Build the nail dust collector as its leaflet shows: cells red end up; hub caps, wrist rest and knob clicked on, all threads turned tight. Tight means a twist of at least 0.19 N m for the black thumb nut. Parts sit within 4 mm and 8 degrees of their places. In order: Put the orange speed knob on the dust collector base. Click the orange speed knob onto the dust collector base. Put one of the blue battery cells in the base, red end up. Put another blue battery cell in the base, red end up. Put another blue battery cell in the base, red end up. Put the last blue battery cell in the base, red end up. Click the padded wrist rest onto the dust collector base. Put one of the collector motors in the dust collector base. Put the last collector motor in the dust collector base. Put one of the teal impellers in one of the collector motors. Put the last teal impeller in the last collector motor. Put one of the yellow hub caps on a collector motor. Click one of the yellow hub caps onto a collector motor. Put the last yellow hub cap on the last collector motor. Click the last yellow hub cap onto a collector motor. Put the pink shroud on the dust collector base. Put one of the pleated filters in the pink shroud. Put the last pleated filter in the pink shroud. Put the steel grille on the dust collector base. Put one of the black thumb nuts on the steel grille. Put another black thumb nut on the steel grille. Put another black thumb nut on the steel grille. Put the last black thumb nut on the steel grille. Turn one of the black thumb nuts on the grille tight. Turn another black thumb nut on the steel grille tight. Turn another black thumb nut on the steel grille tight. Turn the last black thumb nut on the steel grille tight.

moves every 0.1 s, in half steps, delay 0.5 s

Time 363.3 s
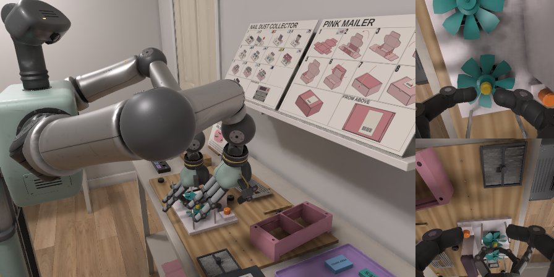C519 R509616434491597523407500463046t500468629i523600632m500531631r477600631e481535353 L484641481500600508599499512017t500519629i523399630m500484630r477398629e450531530

hold
Lt500498500i500498498m500502500
Lt500495500m500505500
hold
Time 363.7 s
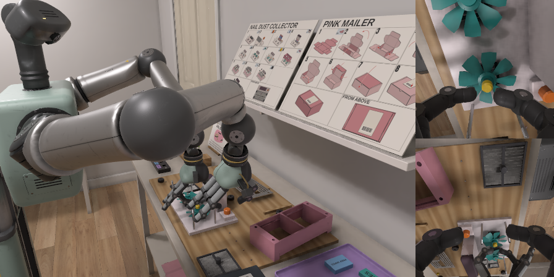C519 R509616434491597523407500463046t500468629i523600632m500531631r477600631e481535353 L484640480500600500599500512017t500519629i523400631m500484630r477398629e449532536

Lt500495500m500505500
Lt500496500m500505500
Lt500496500m500505500
Lt500496499m500505500
Lt500496499m500505500
Lt500496499
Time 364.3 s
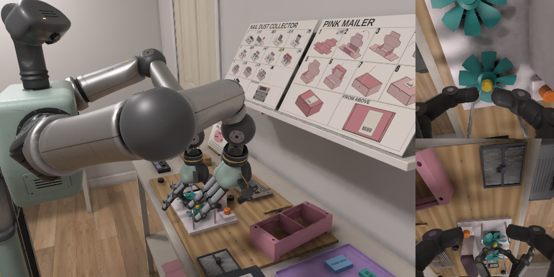C519 R509616434491597523407500463046t500468629i523600632m500531631r477600631e481535353 L484640480500600500599500512010t500515629i523400632m500488630r477398629e449532536

Lt500496500
Lt500500499
Lt500499499i500499499m500504498r500503503
L499500502t500499498i500501501m500505497r500504504
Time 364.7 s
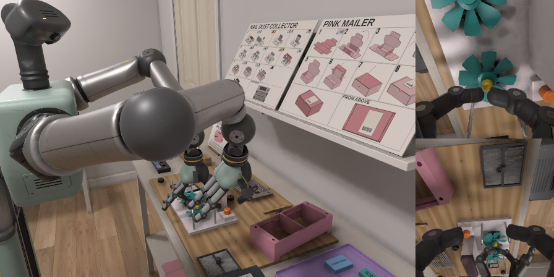C519 R509616434491597523407500463046t500468629i523600632m500531631r477600631e481535353 L484640480500600500599500512000t500511629i523400632m500493631r477398629e449532536

L499506502i500502501r500505504
L496512502t500498499i500502501m500504498r500506505
Li500501501
L497502501i500505504r500505504
Lt500496498i500506504m500506497
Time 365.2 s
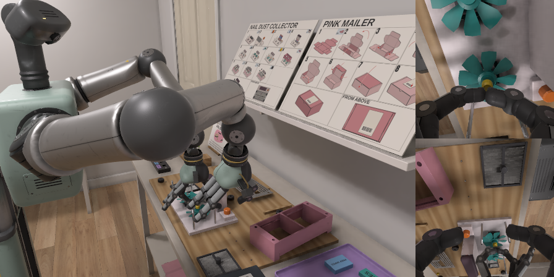C519 R509616434491597523407500463046t500468629i523600632m500531631r477600631e481535353 L484640480500600500599500512000t500510629i523401632m500495631r477399630e449532536

Lt500495497i500505504m500508495r500505503
L497502501i500505503r500505503
L497506501i500507504r500506504
L497512501i500505503r500507504e503504490
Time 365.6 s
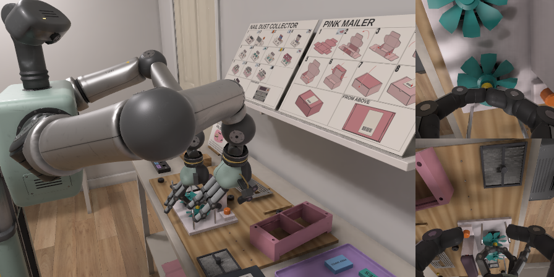C519 R509616434491597523407500463046t500468629i523600632m500531631r477600631e481535353 L484642481500600500599500512000t500509629i523403634m500496630r477404635e449534536

L496516502i500506503r500507504
L495520504t500496499i500506503m500507497
L495522504r500505502
L495524504i500506503r500504502
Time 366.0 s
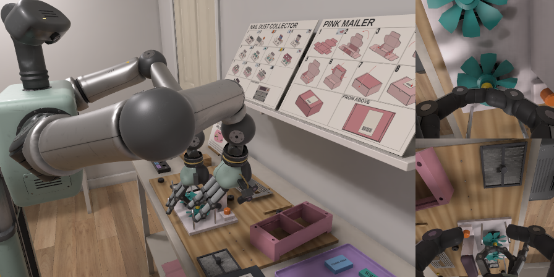C519 R509616434491597523407500463046t500468629i523600632m500531631r477600631e481535353 L484642480500600500599500512000t500509628i523409639m500496630r477410639e449534536

Lr500504502
L495518504m500508499r500503501
L495506504i500502501
L495496504
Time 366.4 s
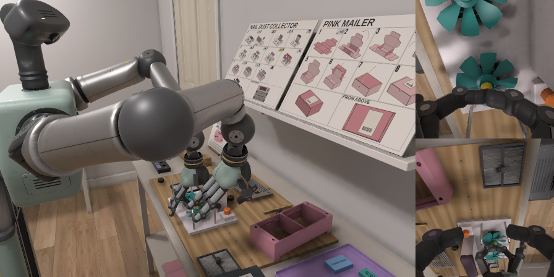C519 R508616434491597523407500463046t500468629i523600632m500531631r477600631e481535353 L484643480501600500599499512000t500508626i523417643m500496628r477417643e449534536

L496496502
hold
hold
hold
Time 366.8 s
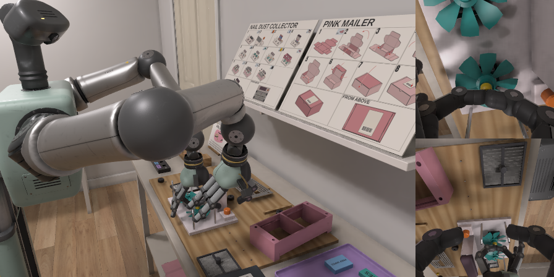C519 R509616434491597523407500463046t500468629i523600632m500531631r477600631e481535353 L484643480501600500599499512000t500508626i523421645m500496627r477422645e449534536

L496480502t500496498m500507496r500499500
L496458502t500500499i500493496m500501498r500492497
L499444502t500507501i500482489m500491500r500486492
L500440504500498500500t500512502m500486501r500482488
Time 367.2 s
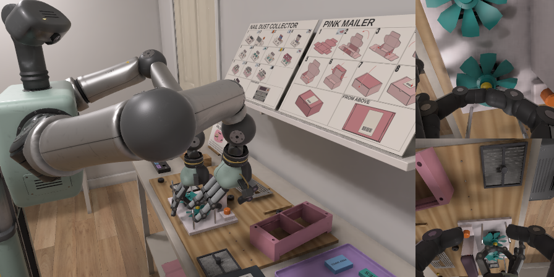C519 R509616434491597523407500463046t500468629i523600632m500531631r477600631e481535353 L484642480500600500599500512000t500509628i523422645m500496630r477423645e449533536

L503442514498492499500i500484490m500486501r500483488
L510450527496482500500t500507500i500490493m500491501r500486490
L520464552492468498500i500493494r500492494
L532482575489456496500
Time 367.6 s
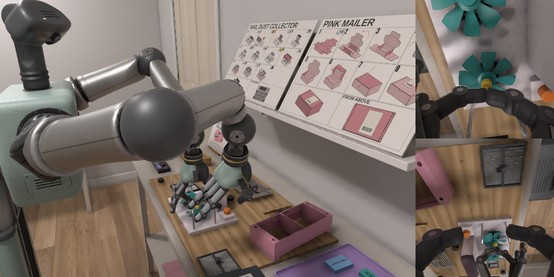C519 R509616434491597523407500463046t500468629i523600632m500531631r477600631e481535353 L484637481500600500599500512000t500509628i523419644m500496630r477418644e447529537

L542494595485444494500t500501500i500498498e469516579
L546502606485434491500i500498498
L547504609486428489500
L545504608485424486500
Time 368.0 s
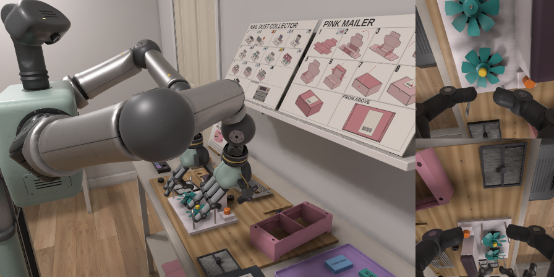C519 R509616434491597523407500463046t500468629i523600632m500531631r477600631e481535353 L486625485501600498598500522020t500520629i523400632m500482631r477399630e443524544

L544502603486422485500
L543500600487418483500i500497498
L544502598491416480500e468526542
L543506600491416480500i500496496e477524531
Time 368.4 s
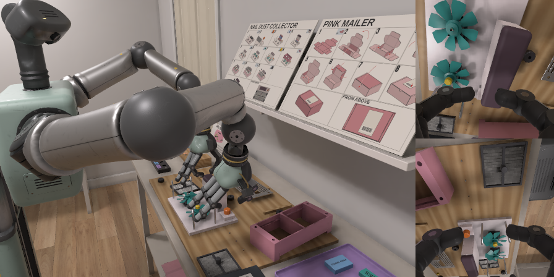C519 R509616434491597523407500463046t500468629i523600632m500531631r477600631e481535353 L496625505510599489578499562022t500521629i523401632m500481631r477398629e435529562

L539516602492422482500e487530522
L536528603496426484500e496534514
L535540602499430486500e507536504
L533542601501436487500
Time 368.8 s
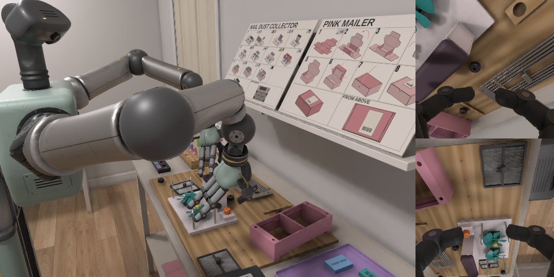C519 R509616434491597523407500463046t500468629i523600632m500531631r477600631e481535353 L507625528527596490529501596022t500521629i523401632m500481631r477397629e426536575

L533546601501438487500
L533544601502438489500
L532544598503440490500
L530542587505444491500
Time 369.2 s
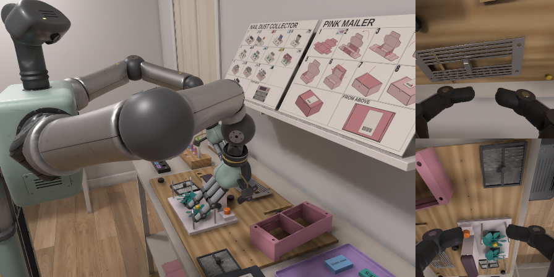C519 R509616434491597523407500463046t500468629i523600632m500531631r477600631e481535353 L516630550540591506471506596022t500521629i523398629m500481631r477397629e424543578

L520538561503460495500
L511530532502478497500
L505516512
hold
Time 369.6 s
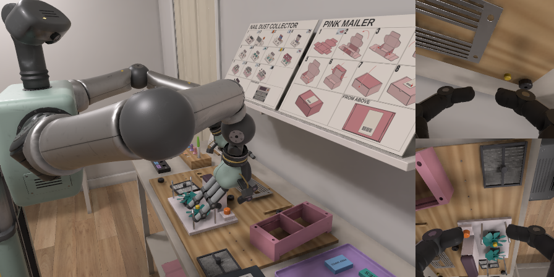C519 R509616434491597523407500463046t500468629i523600632m500531631r477600631e481535353 L524640573539588526431509572022t500521629i523398629m500481631r477397629e429552575

hold
hold
L498500499500500500500
hold
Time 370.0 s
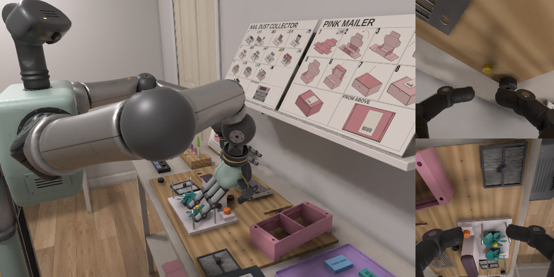C519 R509616434491597523407500463046t500468629i523600632m500531631r477600631e481535353 L528648585534586538415511552022t500521629i523398629m500481631r477397629e434558571

L501504503
L506512506
L505520508
L501522505
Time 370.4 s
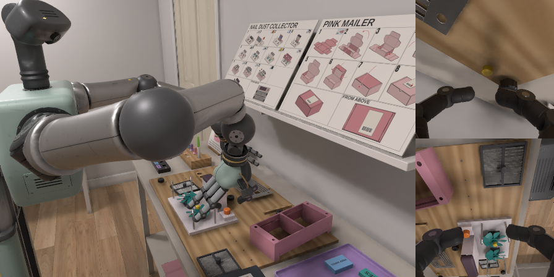C519 R509616434491597523407500463046t500468629i523600632m500531631r477600631e481535353 L528648585534586538416511552022t500521629i523398629m500481631r477397629e435558570

L499522502e509512489
L498522499e509508489
L497516501e509510489
Le503510495
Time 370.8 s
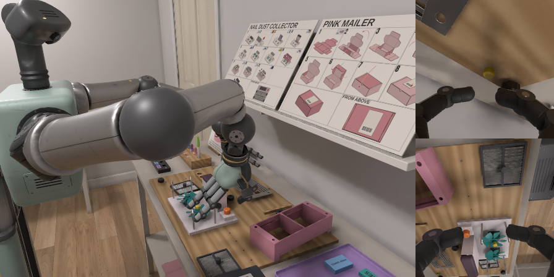C519 R509616434491597523407500463046t500468629i523600632m500531631r477600631e481535353 L529651586534586538416511552022t500521629i523398629m500481631r477397629e436560569

hold
hold
hold
L497502498502500504500
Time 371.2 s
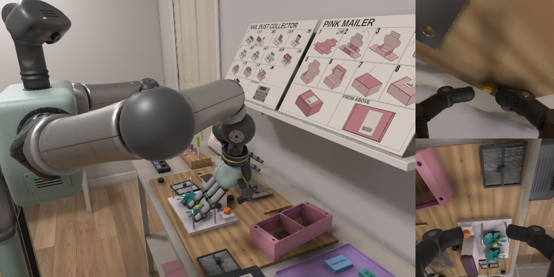C519 R509616434491597523407500463046t500468629i523600632m500531631r477600631e481535353 L529655586534586538415510552021t500520628i523398629m500481631r477397629e437562568

L497502498505500508500
L497502498t500501501
hold
Lt500501501
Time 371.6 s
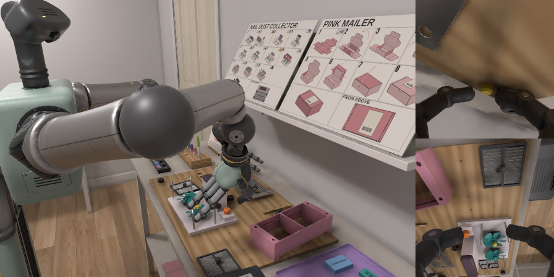C519 R509616434491597523407500463046t500468629i523600632m500531631r477600631e481534353 L529655587534586538415510552021t500520628i523398629m500481631r477397629e437562568

hold
Lt500499501m500502500
Lt500496501m500505500
Lm500505500
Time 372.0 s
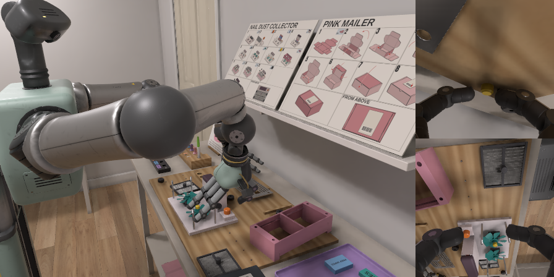C519 R509616434491597523407500463046t500468629i523600632m500531631r477600631e481534353 L529656586531586540415506553021t500520628i523398629m500481631r477397629e439563565

L497502498t500496500m500505500
Lt500496500m500505500
Lt500496500m500505500
Lt500496500m500505500
Lt500500499m500501499
Lt500499498i500502502m500504497r500503502
Lt500498498i500505504m500505496r500506505
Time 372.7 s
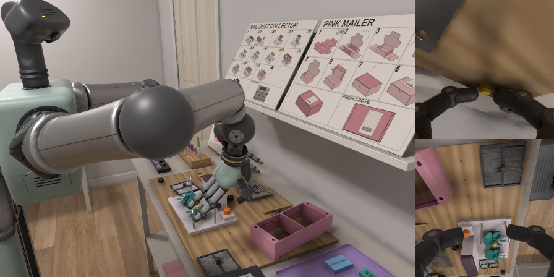C519 R509616434491597523407500463046t500468629i523600632m500531631r477600631e481534353 L529656587531586540415506553014t500518629i523398629m500486631r477397629e439563565

Lt500496498i500506505r500506505
Lt500497499i500506505m500504498r500506505
Li500506505r500506505
Li500506505m500504499r500507505
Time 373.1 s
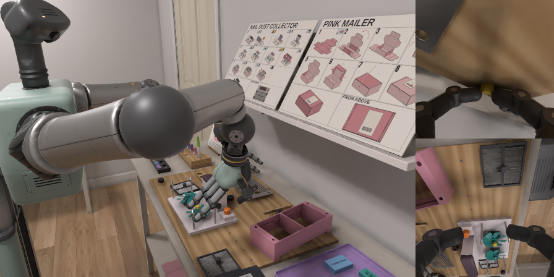C519 R509616434491597523407500463046t500468629i523600632m500531631r477600631e481534353 L529656587531586540415506552010t500517629i523398629m500489631r477397629e439563565

L498496499i500507505r500507504
L497480498i500507504r500506504
L490462497504502498500t500496499i500505503r500506504
L471456485511510493500i500504503r500505503e468480542
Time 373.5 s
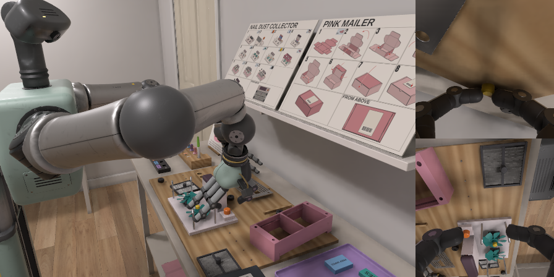C519 R509616434491597523407500463046t500468629i523600632m500531631r477600631e481534353 L529656586531586540415506553009t500517628i523403634m500490630r477404635e439563565

L453460474519520488500i500504502r500503502e444490562
L441458467525526482500i500503501r500501500e432492567
L433452460526530476500i500501500m500505497r500501500e425488567
L427448450526534476500i500501500
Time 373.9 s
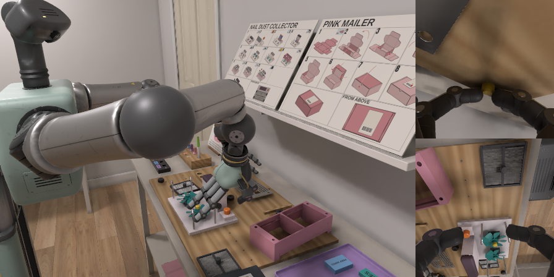C519 R509616434491597523407500463046t500468629i523600632m500531631r477600631e481534353 L529653586531586540415506553008t500517628i523412640m500491630r477412640e438560567

L430438433515534486500i500502501r500502501
L445428416503532499500
L467424403491530515500e491448499
L481424398481526528500e519428476
